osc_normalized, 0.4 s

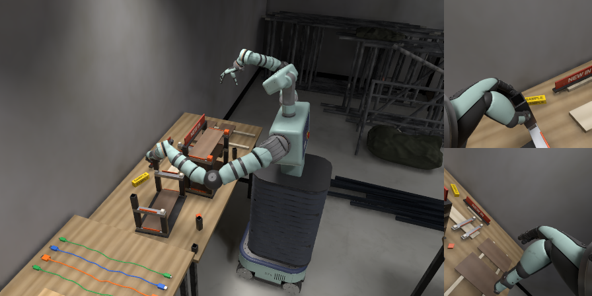R 468 -309 470, -1 0 -100, 100 0 -1, 81, tips 13 -10 103, 18 89 104, 3 90 105. L 675 290 245, 6 -41 -91, -99 -11 -1, 20, tips 15 -24 104, 17 -56 105, 3 -56 105. Base. Camera -112 1479 1336, 26 -77 -59, -94 -34 1

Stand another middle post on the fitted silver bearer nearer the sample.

[0.000, 0.000, 0.000, 0.000, 0.000, 0.000, -1.00, 0.000, 0.000, 0.000, 0.000, 0.000, 0.000, 0.000, 0.000, 0.000, 0.001, 0.000, -0.055, 0.011, -0.006, -0.007, 0.86, 0.000, 0.000, 0.000, 0.000, 0.000, 0.000, 0.000, 0.000, 0.000, 0.000, 0.000, 0.000]
